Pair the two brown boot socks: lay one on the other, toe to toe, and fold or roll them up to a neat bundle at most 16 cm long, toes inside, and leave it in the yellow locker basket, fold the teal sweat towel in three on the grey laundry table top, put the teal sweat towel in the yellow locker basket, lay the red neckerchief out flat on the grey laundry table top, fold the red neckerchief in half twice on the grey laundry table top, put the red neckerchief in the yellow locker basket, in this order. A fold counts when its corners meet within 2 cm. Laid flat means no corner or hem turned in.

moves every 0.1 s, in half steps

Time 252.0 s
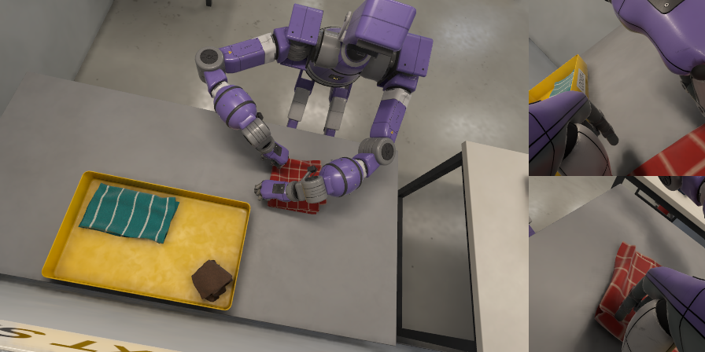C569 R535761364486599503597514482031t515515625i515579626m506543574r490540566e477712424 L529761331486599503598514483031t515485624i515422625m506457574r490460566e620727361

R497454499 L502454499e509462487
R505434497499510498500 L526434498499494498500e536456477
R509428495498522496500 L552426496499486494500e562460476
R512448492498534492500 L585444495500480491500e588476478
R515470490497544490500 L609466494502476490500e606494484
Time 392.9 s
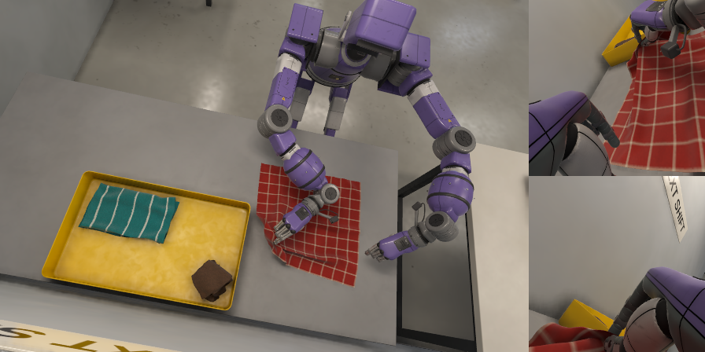C569 R537748287441564452450424459000t516538623i517553624m507545563r490543556e531715376 L619750282487599494590514542025t515481625i515425625m507456575r490460566e675706360

R489488510500508500500
R479476520500516500500e492482502
R469466527500520500500e490476498
R464462531500524500500
R463462532500526500500
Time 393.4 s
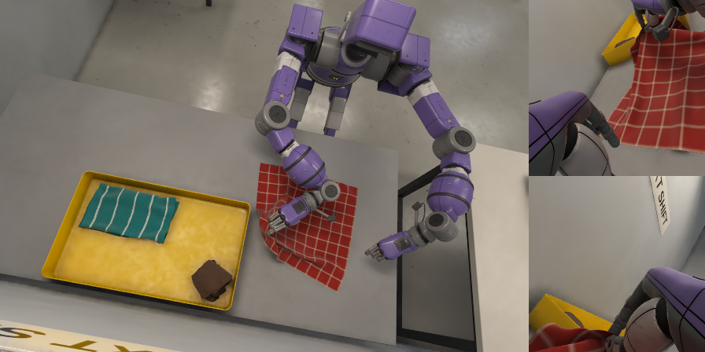C569 R531742293435564460445424467000t516538623i517553624m507545563r490543556e528711376 L619750282487599494590514542025t515481625i515425625m507456575r490460566e675706360

R460464532500528500500
R455474530502530499500
R446484527501532497500
R444494522502532495500e502490499
R446506521502530495500e507480496
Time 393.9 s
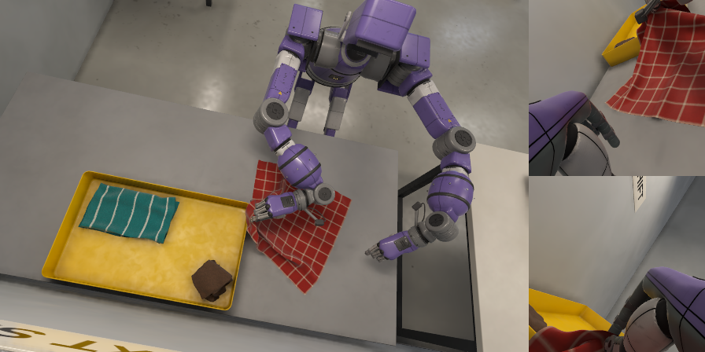C569 R516736302428567482435426484000t516538623i517553624m507545563r490543556e527709377 L619750282487599494590514542025t515481625i515425625m507456575r490460566e675706360

R469526514501520497500e513494495
R496548504e520520495
R525550496501502497500
R545540495
R555534494500500496500
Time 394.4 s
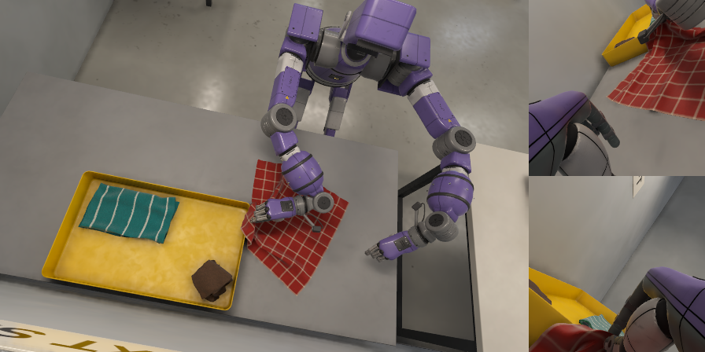C569 R520747303428568487433427488000t516538623i517553624m507545563r490543556e534712375 L619750282487599494590514542025t515481625i515425625m507456575r490460566e675706360

R557532493502500495500
R557530493502498495500
R556526492501494497500
R553510485500482500500
R546494479499468503500
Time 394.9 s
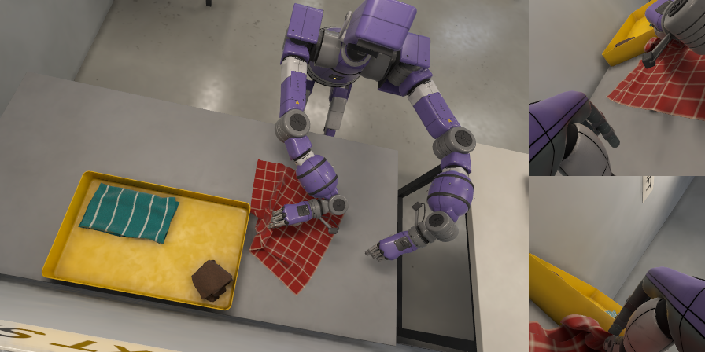C569 R534752299431570481432429481000t516538623i517553624m507545563r490543556e545717374 L619750282487599494590514542025t515481625i515425625m507456575r490460566e675706360

R525482474496456506500
R504480469496450509500
R494482471495450507500
R495486478496460506500
R497492486497476504500
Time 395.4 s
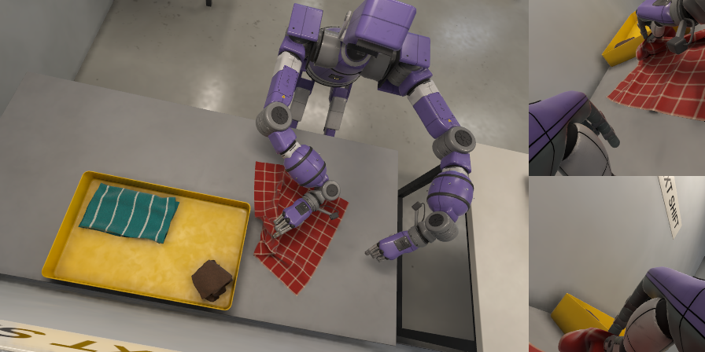C569 R536748292440565453449424460000t516538623i517553624m507545563r490543556e530712376 L618750282487599494590514542025t515481625i515425625m507456575r490460566e675706360

R499496494498490501500
hold
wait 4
R499500498
hold
hold
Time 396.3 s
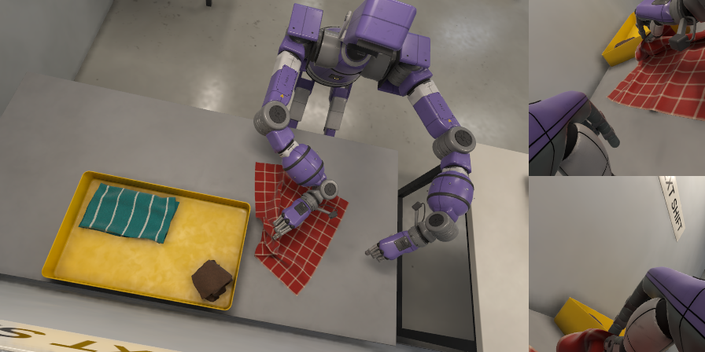C569 R536747291441564452450424459000t516538623i517553624m507545563r490543556e528712377 L619750282487599494590514542025t515481625i515425625m507456575r490460566e675706360

hold
R500498500502490499500 L496498513500496500500
R497498499504478496500 L490494530500492500500
R493496499507462492500 L487490549500488500500
R493496499511450490500 L482490565500484500500
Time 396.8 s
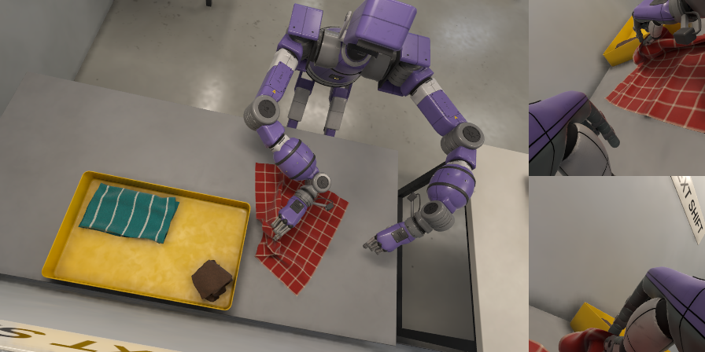C569 R536747290454569444457427447000t516538623i517553624m507545563r490543556e519709380 L616748289488599493587514548025t515481625i515425625m507456575r490460566e682704363

R493496499512446492500e414470543 L474490576500480500500
R493498499512448494500 L466496582501478502500
R495500498511460495500 L453514584503478501500e526474520
R496498497507472496500 L438532585503478501500
R496500497505480497500 L430544583503480501500
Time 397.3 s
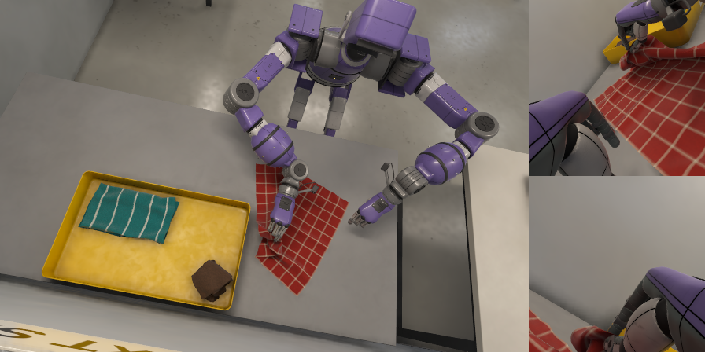C569 R536747290479575438477434428000t516538623i517553624m507545563r490543556e503704390 L604752312490599491575514564025t515481625i515425625m507456575r490460566e691698370

R496500497504486498500 L436550573501482502500
R499498498502492499500 L459554548500488500500
L482558522500494500500
R499500498500498500500 L496544504
L498530501
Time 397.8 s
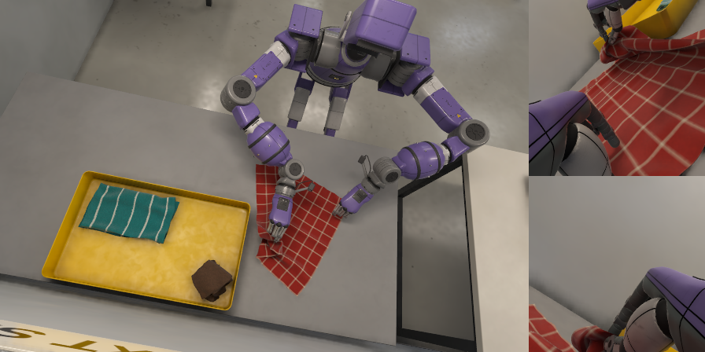C569 R535747289483576438481435426000t516538623i517553624m507545563r490543556e500703391 L597765320490599490570514570025t515481625i515425625m507456575r490460566e688704367

L500512500
hold
hold
Lt501500500
hold
L508508507e510498506
